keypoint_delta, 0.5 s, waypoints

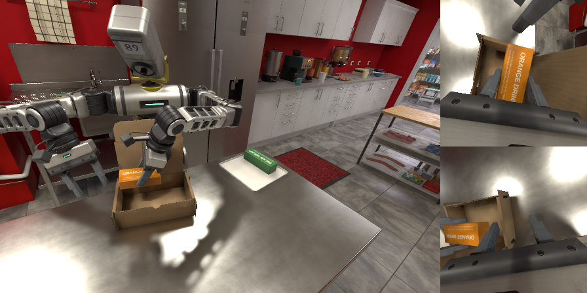R -324 404 438, 37 92 -13, -88 30 -38, 60. L -204 392 489, -46 89 4, -31 -20 93, 47. Base. Camera 1495, 4 49 87, 100 -8 0

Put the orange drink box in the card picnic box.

R500500500 L497555508501499497494499520 B500500500
